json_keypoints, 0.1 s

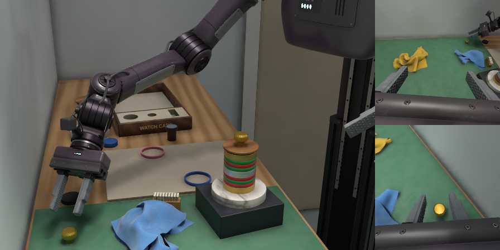R 701 -149 82, 61 45 -66, 59 -81 0, 42. L 459 333 322, 67 -51 -54, -61 -79 -1, 110. Base. Camera 1018 642 587, -58 -73 -37, -78 62 0
{"right": {"points": [628.4, -202.7, 161.5, 682.8, -124.3, 82.3, 719.5, -174.2, 82.3]}, "left": {"points": [378.3, 394.2, 387.0, 419.4, 281.7, 321.6, 498.5, 384.8, 323.0]}, "base": [0.0, 0.0, 0.000]}

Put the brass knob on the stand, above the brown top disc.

{"right": {"points": [627.5, -204.2, 149.3, 682.2, -125.8, 70.4, 718.8, -175.9, 70.4]}, "left": {"points": [377.7, 393.9, 387.3, 418.7, 281.3, 321.9, 497.9, 384.4, 323.4]}, "base": [-0.1, -0.1, 0.000]}
